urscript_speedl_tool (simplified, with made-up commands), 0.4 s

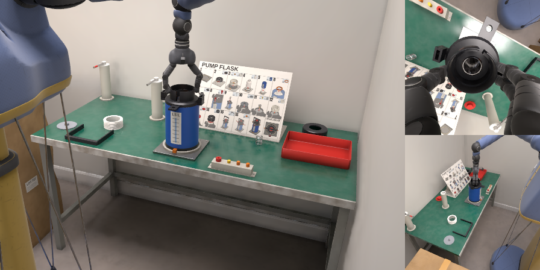R -73 558 1634, 0 100 1, -100 0 -2, 98, tips 0 -63 177, 15 58 178, -15 59 178. Base. Camera 846, 1 43 90, 100 -2 0

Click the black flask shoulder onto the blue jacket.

speedl(in_tool([0.000, 0.000, 0.000, 0.00, 0.00, 0.00]), a=5)
rq_move(115)
set_thumb([0.000, 0.000, 0.000])
set_index([0.000, 0.000, 0.000])
set_middle([0.000, 0.000, 0.000])
set_base([0.000, 0.000, 0.000])
